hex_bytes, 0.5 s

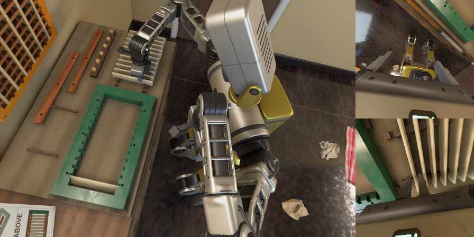R -62 874 649, 2 100 6, 19 -6 98, 18. L 134 665 271, 0 100 0, -21 0 98, 110. Base. Camera 950, 11 89 45, 99 -12 0

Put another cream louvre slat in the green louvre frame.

8077F88D3800800800D67800800800800800800000800800800
